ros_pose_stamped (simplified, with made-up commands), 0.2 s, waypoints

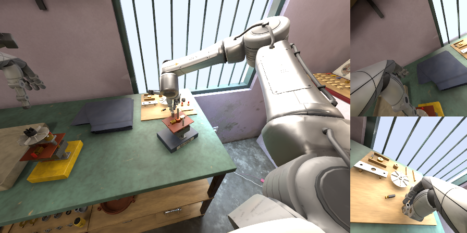R 672 -300 38, 2 -1 -100, 77 -63 2, 4, tips 17 40 134, 26 60 135, 7 61 135, -11 43 67. L 659 190 275, 0 0 -100, -100 0 0, 104, tips 9 10 133, 25 -112 135, 6 -113 135, -11 -113 131. Base. Head -27 41. Camera 132 -39 496, 67 -35 -65, -46 -89 0
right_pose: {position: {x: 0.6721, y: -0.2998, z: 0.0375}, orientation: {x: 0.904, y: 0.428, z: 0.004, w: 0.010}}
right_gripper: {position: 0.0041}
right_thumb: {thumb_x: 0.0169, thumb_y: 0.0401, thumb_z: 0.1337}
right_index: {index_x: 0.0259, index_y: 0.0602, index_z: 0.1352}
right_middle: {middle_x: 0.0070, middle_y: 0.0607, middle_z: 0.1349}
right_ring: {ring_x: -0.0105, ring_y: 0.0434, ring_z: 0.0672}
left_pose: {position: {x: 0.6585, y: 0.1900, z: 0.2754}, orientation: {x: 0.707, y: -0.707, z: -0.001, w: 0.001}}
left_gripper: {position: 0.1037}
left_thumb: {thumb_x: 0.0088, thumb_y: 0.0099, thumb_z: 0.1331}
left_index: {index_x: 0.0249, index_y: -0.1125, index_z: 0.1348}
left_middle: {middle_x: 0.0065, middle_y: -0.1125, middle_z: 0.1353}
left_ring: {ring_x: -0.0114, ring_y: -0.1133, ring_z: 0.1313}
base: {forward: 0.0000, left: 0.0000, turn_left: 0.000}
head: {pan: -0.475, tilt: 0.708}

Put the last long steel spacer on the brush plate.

right_pose: {position: {x: 0.6719, y: -0.3004, z: 0.0534}, orientation: {x: 0.904, y: 0.428, z: 0.004, w: 0.010}}
right_gripper: {position: 0.0000}
right_thumb: {thumb_x: 0.0175, thumb_y: 0.0493, thumb_z: 0.1313}
right_index: {index_x: 0.0247, index_y: 0.0544, index_z: 0.1332}
right_middle: {middle_x: 0.0069, middle_y: 0.0562, middle_z: 0.1332}
right_ring: {ring_x: -0.0105, ring_y: 0.0434, ring_z: 0.0642}
left_pose: {position: {x: 0.6583, y: 0.1900, z: 0.2755}, orientation: {x: 0.707, y: -0.707, z: -0.001, w: 0.001}}
